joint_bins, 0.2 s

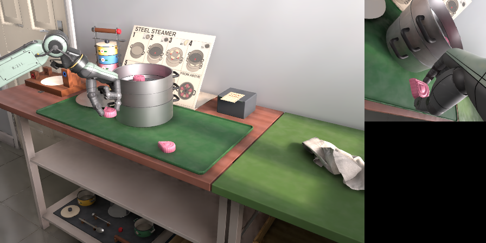R joints 52 -4 118 2 -74 -31, 376 -367 102, -14 -28 -95, 89 -45 1, 22, tips 20 28 149, 20 84 150, 8 53 81, -14 49 73. Torso joints 762. Camera -498 -1016 558, 83 36 -43, 40 -92 1

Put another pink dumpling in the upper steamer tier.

115 142 141 102 100 162 15 128 129 128 129 126 128 128 128 128 128 129 127 128
